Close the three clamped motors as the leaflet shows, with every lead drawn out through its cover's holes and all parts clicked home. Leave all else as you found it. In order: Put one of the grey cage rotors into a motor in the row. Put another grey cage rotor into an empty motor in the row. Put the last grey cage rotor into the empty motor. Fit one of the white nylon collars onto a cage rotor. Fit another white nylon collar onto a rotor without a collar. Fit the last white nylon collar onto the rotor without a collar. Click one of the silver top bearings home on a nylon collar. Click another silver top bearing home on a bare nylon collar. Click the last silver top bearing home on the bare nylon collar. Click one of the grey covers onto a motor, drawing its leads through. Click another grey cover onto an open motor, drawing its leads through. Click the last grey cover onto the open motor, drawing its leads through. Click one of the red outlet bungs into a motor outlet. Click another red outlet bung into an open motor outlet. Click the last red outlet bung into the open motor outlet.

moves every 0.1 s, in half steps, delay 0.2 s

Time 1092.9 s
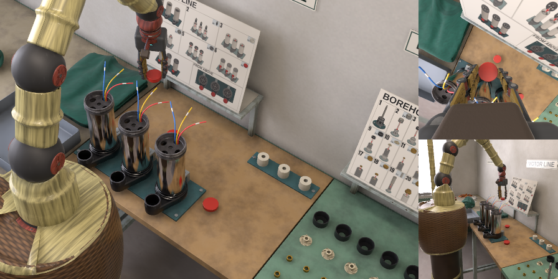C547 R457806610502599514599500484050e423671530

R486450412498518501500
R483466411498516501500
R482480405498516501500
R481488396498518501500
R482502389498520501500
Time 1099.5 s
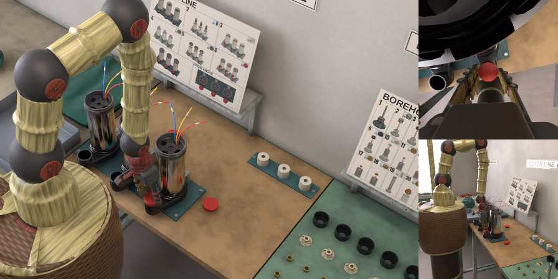C547 R459870534512599510566499425051e450698526

hold
hold
R501492497
R499480498
R499464498
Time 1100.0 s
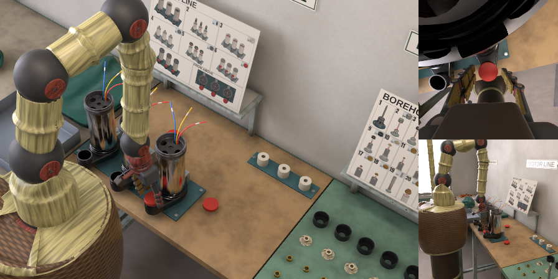C547 R459870535512599510566500425068e450698526

R501448497501498502500
R506448494498492501500
R513456490498486501506
R520472487496478500500
R533484482493470499500
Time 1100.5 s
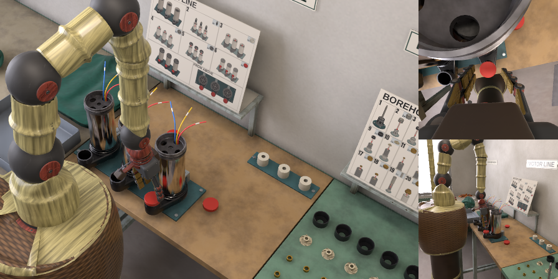C547 R460859534511599511570500429068e445687519

R538494479493466499500
R543498478492464498500
R544500480490464499500
R544500485491464500500
R543500490493464499500
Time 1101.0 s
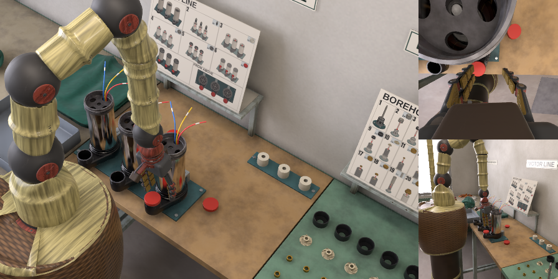C547 R469858530510599507587495451074e448687513

R544502496494466501500
R544502501497468502500
R542504502497468504500
R542506506500464504500
R545506512502462503500e548510521
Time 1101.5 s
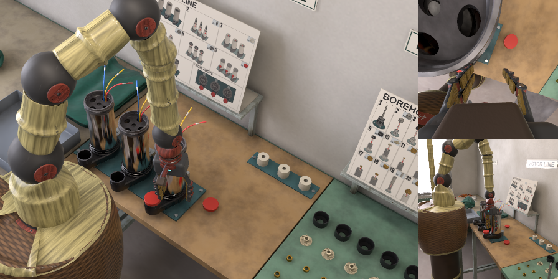C547 R480859528506600504598495480074e464687517

R543508515503460505500
R550508520506454506500e484536468
R556518524507446508500e490550469
R556526519503438510500e497558470
R567512518503428510500
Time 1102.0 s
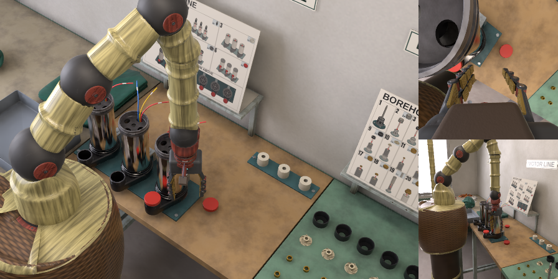C547 R489861533504600509600496502074e471690518

R566524507500422512500
R569526501496420509500
R569526496495424507500
R558528498497436502500
R533528507500460500500
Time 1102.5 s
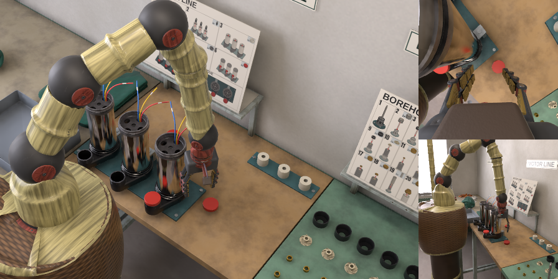C547 R500863539495599515593499538074e474698514

R508524510502478499500
R501518506502486499500
R498510501
hold
hold
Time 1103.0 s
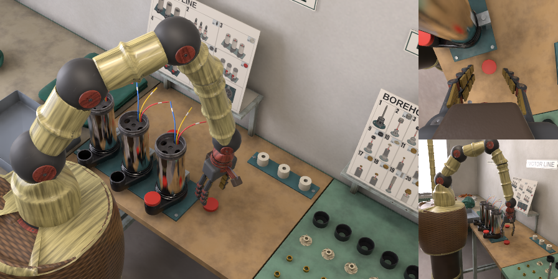C547 R507871541490599512577500564074e479706515

hold
hold
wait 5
R494498501
hold
R493496499
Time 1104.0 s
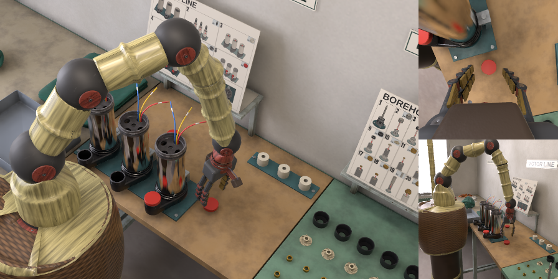C547 R507871540490599512577500564074e479706516

hold
hold
hold
R498508501
R499518503
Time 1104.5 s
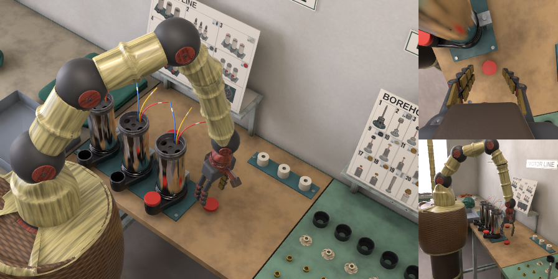C547 R506871541490599512577500564074e479706516

R499530503
R499536503
R498538501
R498534501
R497528499
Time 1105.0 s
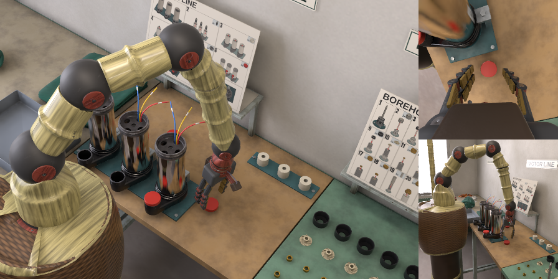C547 R507879541490599512577500564074e482713518

R496522497
R496510497
hold
hold
R497496499502500499466
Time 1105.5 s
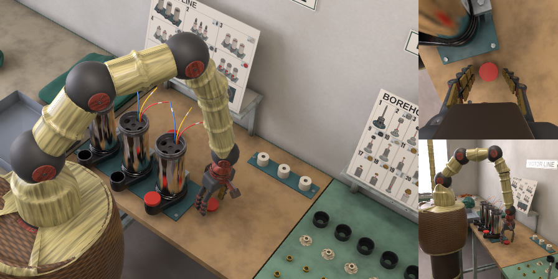C547 R507885541490599512577500564074e484718518

hold
hold
hold
hold
hold
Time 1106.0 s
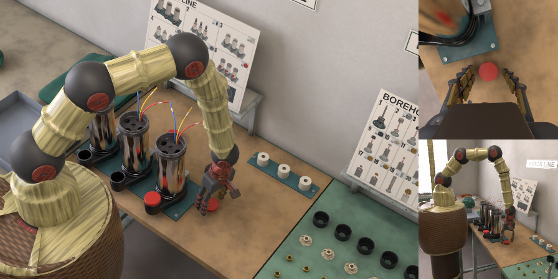C547 R507885541490599513577499564064e484718518

hold
hold
hold
hold
hold
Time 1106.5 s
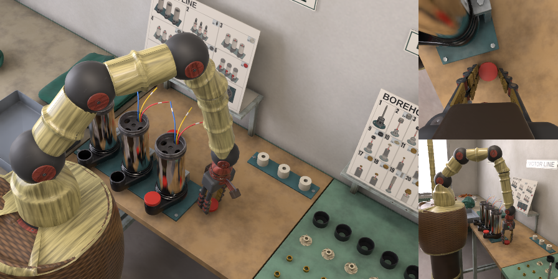C547 R507885541490599513577499564050e484718518

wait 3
R500498500
hold
hold
R497488499499500498500
R495474498496502497500
R491454496496506497500
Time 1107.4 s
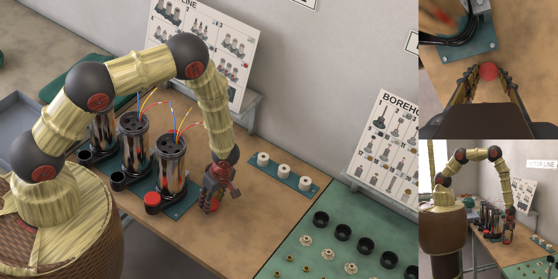C547 R507885541490599513577499564050e484717518

R484438491495512498500
R469432481494518497500
R452436472491524496500
R432446464490528494500
R419454460489530492500
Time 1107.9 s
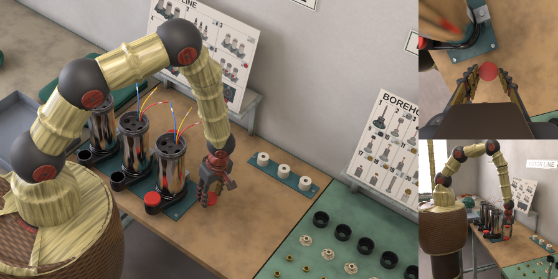C547 R503871538494599509583500555050e476702517

R411462463490532494500
R413466471493530495500
R423474481495526496500
R434480488498520497500
R442484494502518499500
